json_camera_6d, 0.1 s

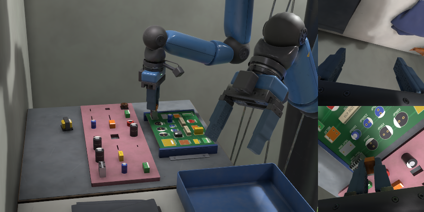R -20 -5 1512, -4 91 41, -33 37 -87, 17. L 131 58 825, -46 87 -19, 61 15 -78, 94. Base. Camera 700, 3 -91 -41
{"right": {"position": [-0.020, -0.005, 1.512], "rotation": [0.944, 0.166, -0.286, -0.329, 0.374, -0.867], "gripper": 0.017}, "left": {"position": [0.131, 0.058, 0.825], "rotation": [0.652, 0.469, 0.596, 0.607, 0.149, -0.781], "gripper": 0.094}, "base": [0.000, 0.000, 0.000]}

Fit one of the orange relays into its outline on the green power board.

{"right": {"position": [0.015, -0.009, 1.533], "rotation": [0.710, 0.312, -0.631, -0.703, 0.268, -0.659], "gripper": 0.012}, "left": {"position": [0.131, 0.058, 0.825], "rotation": [0.651, 0.469, 0.597, 0.607, 0.151, -0.780], "gripper": 0.094}, "base": [0.000, 0.000, 0.000]}
